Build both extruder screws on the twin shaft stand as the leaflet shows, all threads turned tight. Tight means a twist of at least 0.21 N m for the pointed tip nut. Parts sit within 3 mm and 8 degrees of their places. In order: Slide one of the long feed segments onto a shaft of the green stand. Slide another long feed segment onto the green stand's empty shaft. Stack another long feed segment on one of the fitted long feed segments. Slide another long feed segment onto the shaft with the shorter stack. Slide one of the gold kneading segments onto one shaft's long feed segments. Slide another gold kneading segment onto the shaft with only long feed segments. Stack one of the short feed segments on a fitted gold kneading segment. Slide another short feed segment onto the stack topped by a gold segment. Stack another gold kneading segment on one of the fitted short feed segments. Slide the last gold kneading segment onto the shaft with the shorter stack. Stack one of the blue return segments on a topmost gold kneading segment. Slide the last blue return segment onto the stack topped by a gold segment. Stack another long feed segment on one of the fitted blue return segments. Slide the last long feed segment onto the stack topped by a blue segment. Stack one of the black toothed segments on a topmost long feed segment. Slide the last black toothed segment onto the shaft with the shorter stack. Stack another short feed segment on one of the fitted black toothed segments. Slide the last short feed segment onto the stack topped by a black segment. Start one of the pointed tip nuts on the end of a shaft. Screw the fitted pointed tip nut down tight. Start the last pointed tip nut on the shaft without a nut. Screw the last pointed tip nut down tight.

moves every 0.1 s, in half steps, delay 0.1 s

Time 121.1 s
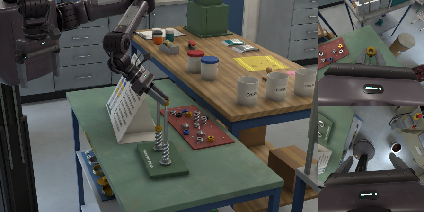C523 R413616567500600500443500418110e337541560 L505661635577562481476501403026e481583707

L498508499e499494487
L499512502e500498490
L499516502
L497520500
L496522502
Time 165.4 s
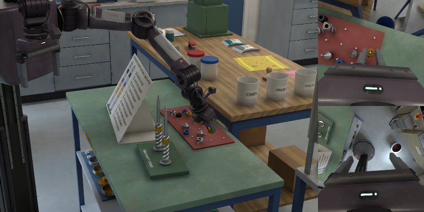C523 R414616568500600500443500418110e337541560 L554712687542587526553500415026e482608710

L468434482503508500500
L455426473503512500500
L447420467500512500500
L441420468500512500500e492458526
L437422468500514500500
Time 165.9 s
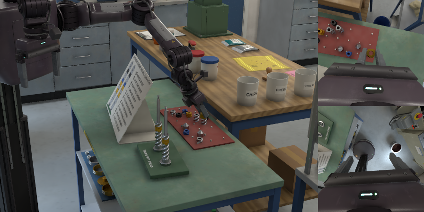C523 R414616568500600500443500418110e337541560 L544693681545586522545500411026e480597721

L434424465502514501500
L431428466502512501500
L429432465500512500500
L427436465499514502500e495458497
L424438466500514503500e494438484
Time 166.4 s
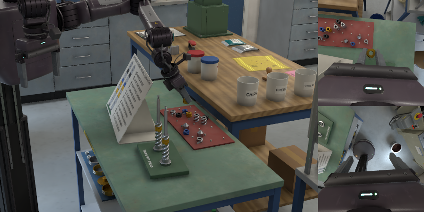C523 R414616568500600500443500418110e338541560 L525673671548586516533499405026e478589727

L424444469502512501500e494434474
L431456473502510501500e492440473
L442468478500508500500e493452475
L457478484500506500500e495466479
L476486493e496478485
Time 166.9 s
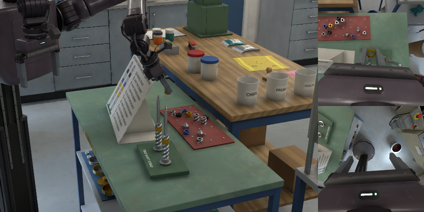C523 R413616568500600500443500418110e338541560 L508661664549586511523500403026e475573724

L490494497
hold
hold
hold
L488500499
L478502497
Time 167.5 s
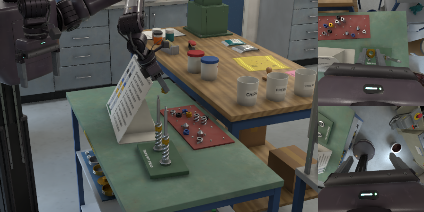C523 R414616568500600500443500418110e338541560 L506660663549587511522500402026e475570722

L472500495
L473500496e499484484
L480502498e497480483
L487504498e499486484
L493508500e501496488
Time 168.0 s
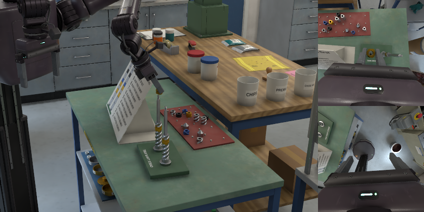C523 R413616568500600500443500418110e338541560 L500661662549586511522500402026e474568719

L497512500500502500500e503502492
L499516502
L499518502
L496520502
L497522500
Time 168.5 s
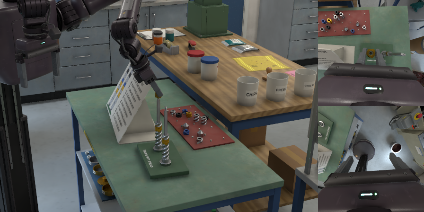C523 R414616568500600500443500418110e338541560 L500665662549587511521500402026e475568717

L497528500
L497536500
L499548502e515532486
L499560502
L499564502
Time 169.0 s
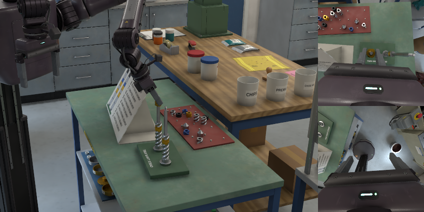C523 R413616568500600500443500418110e338541560 L500675662549587511521500402026e478573714

L497562500e514542480
L497550500e512548494
L497536500e508542499
L497520500e504526501
L497510500
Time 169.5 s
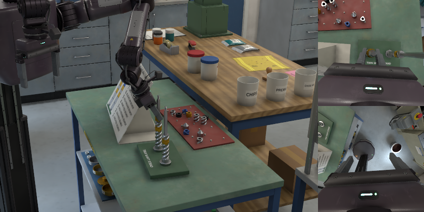C523 R414616568500600500443500418110e337541560 L500690662549587511521500402026e481584711

L497504500
hold
hold
hold
L500500500500500500500
hold
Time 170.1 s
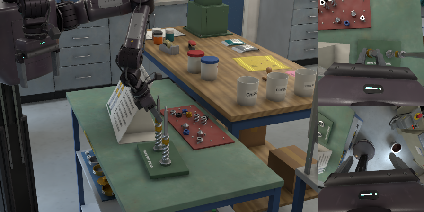C523 R413616568500600500443500418110e338541560 L500691662549586511521500402026e481586711

hold
hold
L499498502
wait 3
L497498500500500500510
L497498500500500500508
hold
hold
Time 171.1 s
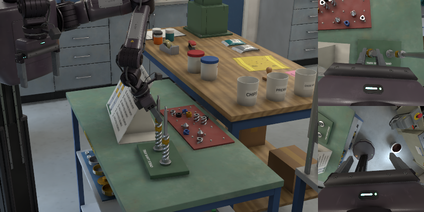C523 R414616568500600500443500418110e337541560 L500691662549587511521500402026e481586711

hold
hold
L499494502
L499474502
L497450500
L497420500
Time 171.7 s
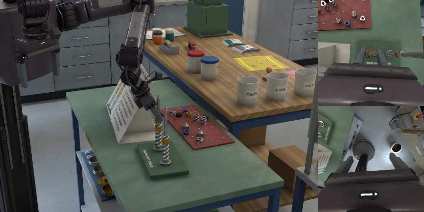C523 R414616568500600500443500418110e337541560 L500689662549587511521500402034e481585712

L499400502e483450525
L497396500e477434515
L500404503e474432513
L513428506500496500500e476448513
L529458511497494500500e484476516
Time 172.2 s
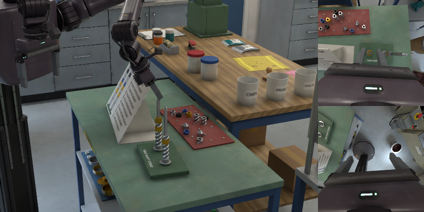C523 R413616568500600500443500418110e338541560 L500664662549586510521500402034e475570719

L553494518496490499500
L576522527493486500500
L588540535493482500500
L590546539491480499500e509546521
L585548543490480497500e510562527
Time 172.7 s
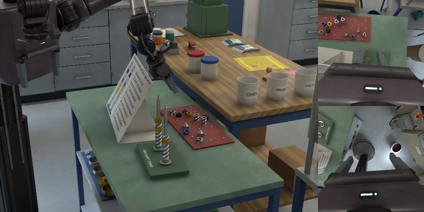C523 R414616568500600500443500418110e338541560 L516664667547587512532495405034e474572725

L580550549488476499500e507572532
L573554559488472499500e503564527
L563556567488470499500e498554523
L549554576489468502500e496540519
L532554584490466503500
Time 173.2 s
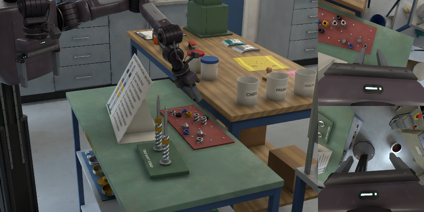C523 R414616568500600500443500418110e337541560 L538678682544589514554486417034e475588733

L514552588492464504500e493534520
L496550595497464505500
L481544599501464506500
L474540599503464507500
L468540600507464507500
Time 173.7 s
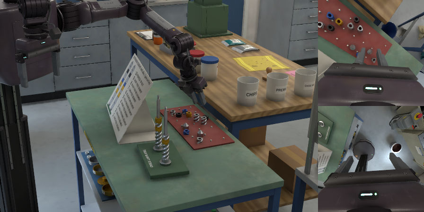C523 R414616568500600500443500418110e337541560 L542693707533591523579486440034e472596740

L466538603510466507500
L469536603513468506500
L476536600515468506500
L485532590515470503500
L493526576512476504500
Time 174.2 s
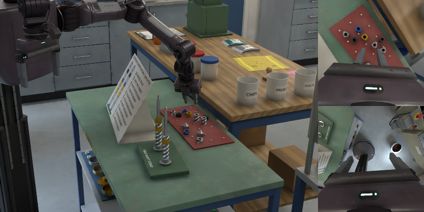C523 R414616568500600500443500418110e337541560 L535704736517590540595496468034e471600742

L497520557510482503500
L499512536507488500500
L500504517503494500500
hold
hold
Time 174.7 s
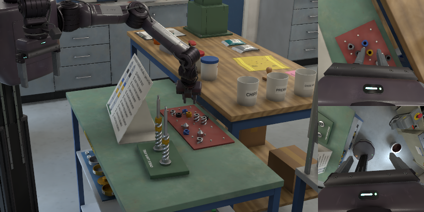C523 R414616568500600500443500418110e337541560 L534710750508587549599500483034e473604737

hold
L497512500
L497528500
L494536501
L496536499
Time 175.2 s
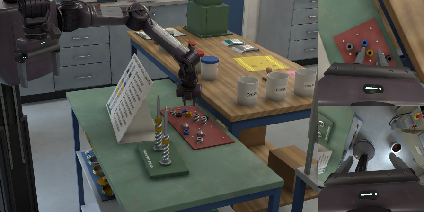C523 R414616568500600500443500418110e337541560 L534714750508587549599500483034e474606736

L494536501
L496536499
L496530499
L496524499
L497512500
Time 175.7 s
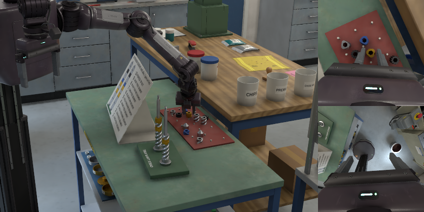C523 R414616568500600500443500418110e337541560 L534724750508587549599500483034e475612731

hold
hold
hold
L497476500
L497454500
L497444500
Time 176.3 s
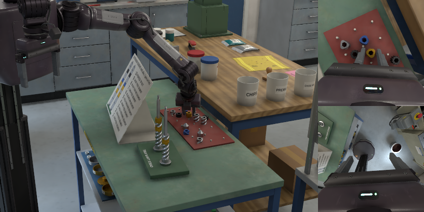C523 R414616568500600500443500418110e337541560 L534724750509587549599500483034e475612731

L496442499
L496448499
L497462500
L497480500502500501500
L498492499
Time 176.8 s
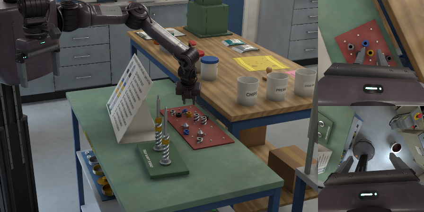C523 R413616568500600500443500418110e337541560 L534710750509587549599500483034e473605738

L498496499
hold
L496500499
L496512499
L497526500
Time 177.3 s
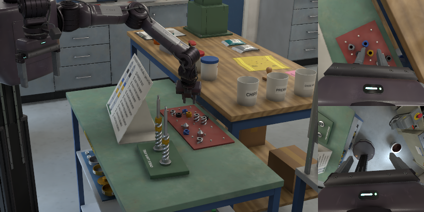C523 R414616568500600500443500418110e337541560 L534710750508587549599500483034e473605738

L497534500
L497538500
L498538499
L496536499
L496530499
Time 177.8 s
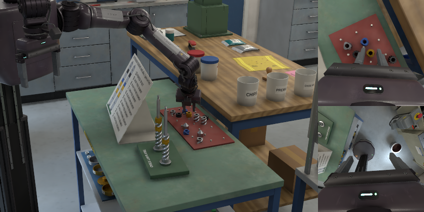C523 R414616568500600500443500418110e337541560 L534721750508587550599500483034e475610733

L497524498
L496512499
hold
hold
L497476500
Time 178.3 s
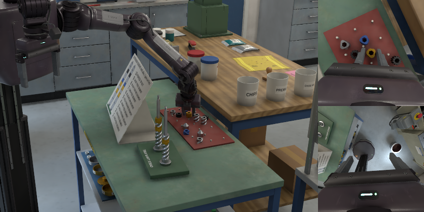C523 R414616568500600500443500418110e337541560 L534725750508587549599500483034e475614730

L498454499e501472513
L498442499e496462519
L497440500
L496448502
L497462500
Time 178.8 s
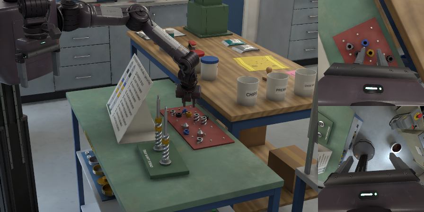C523 R414616568500600500443500418110e337541560 L534713750509587549599500483034e474607735

L498480499
hold
hold
hold
L496512499
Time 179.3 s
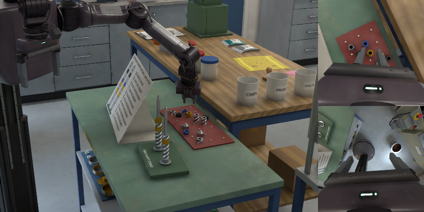C523 R414616568500600500443500418110e338541560 L534710750508587549599500483034e473605738

L496526499
L497534500
L497536500
L497538500
L498536499
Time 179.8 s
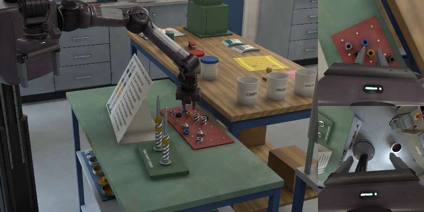C523 R414616568500600500443500418110e337541560 L534718750508586550599500483034e475609734

L496530499
L496524499
L496512499
hold
hold
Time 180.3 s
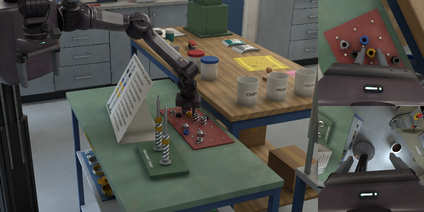C523 R414616568500600500443500418110e337541560 L534725750508587549599500483034e475614730

hold
L497476500
L497456500
L500442500
L497440500
L497448500
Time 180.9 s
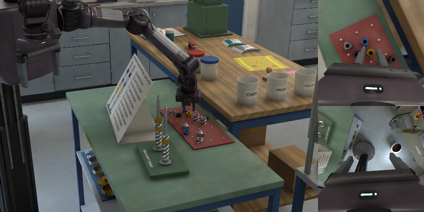C523 R414616568500600500443500418110e337541560 L534718750508587549599500483034e474609734

L497462500
L497480500
L498492499
hold
hold
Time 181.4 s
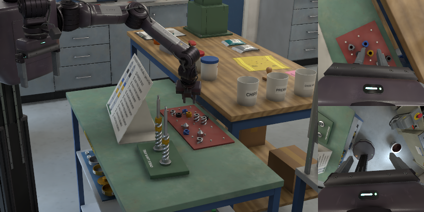C523 R414616568500600500443500418110e338541560 L534710750508587549599500483034e473605738

L496512499
L496528499e511514478
L497536500e512516472
L498536499
L497538500
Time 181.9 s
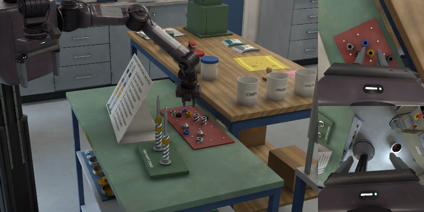C523 R414616568500600500443500418110e337541560 L534715750508586550599500483034e474607735

L497538500
L496530499
L497522498
L497512498
hold
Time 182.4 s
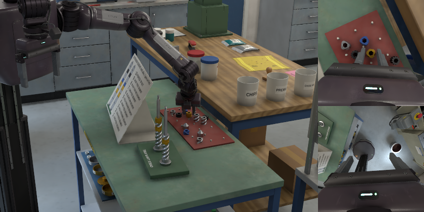C523 R414616568500600500443500418110e337541560 L534725750508586550599500483034e476613730

hold
hold
L497476500
L497454500
L497442500
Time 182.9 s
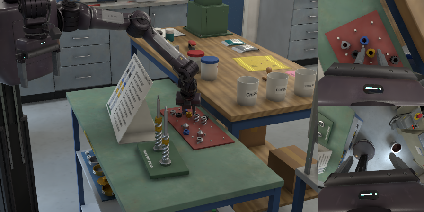C523 R414616568500600500443500418110e337541560 L534722750508587549599500483034e475613730

L497440500
L497450500
L497462500
L497478500
hold
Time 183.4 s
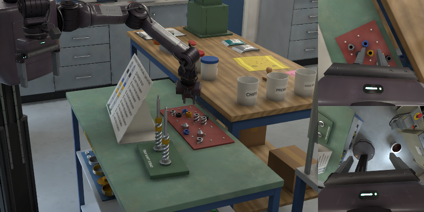C523 R414616568500600500443500418110e337541560 L534710750508587549599500483034e473605738

L497498498
hold
hold
hold
L497512500
L497528500
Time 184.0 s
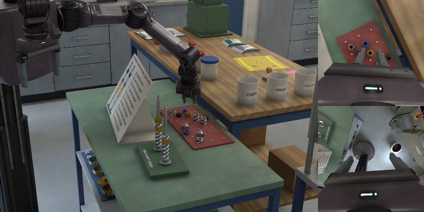C523 R414616568500600500443500418110e337541560 L534710750508587549599500483034e473605738

L497536500
L497536500
L498536499
L496536499
L496532499
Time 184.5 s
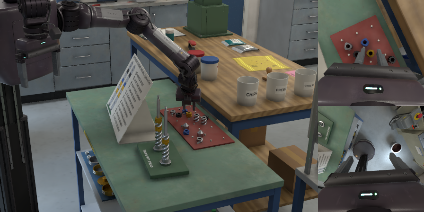C523 R414616568500600500443500418110e337541560 L534719750508587549599500483034e475610733

L497524498
L496512499
hold
hold
hold
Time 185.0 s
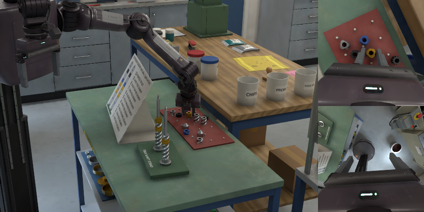C523 R414616568500600500443500418110e337541560 L534725750508587549599500483034e475614730

L498476499e502482501
L498454499
L497442500
L496440502
L497448500
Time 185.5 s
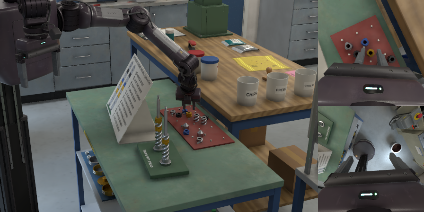C523 R414616568500600500443500418110e337541560 L534716750508587549599500483034e475608734

L497462500
L497480500
hold
hold
L497512498
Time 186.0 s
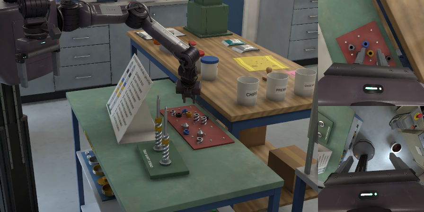C523 R414616568500600500443500418110e338541560 L534710750508587549599500483034e473604738

L497528498
L498534499
L498536499
L497538498
L496536499
